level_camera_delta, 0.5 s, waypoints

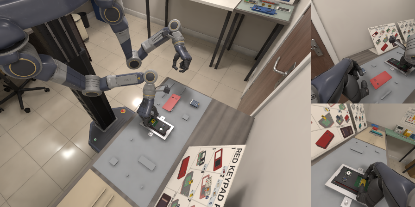R -26 713 378, 28 94 -20, -57 0 -82, 11, tips 18 28 106, 18 64 108, 7 44 68, -10 41 61, -21 41 55. L 113 599 625, -24 85 -47, -67 21 72, 6, tips 18 -32 106, 18 -62 108, 6 -43 74, -10 -40 66, -21 -39 59. Base. Camera 736, -1 82 57, 100 2 0

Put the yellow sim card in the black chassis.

R500505499499500499498t500501500i500499500m500500500r500499500l500500500 L500500500500500500501i500501500m500500500l500500500 B500500500
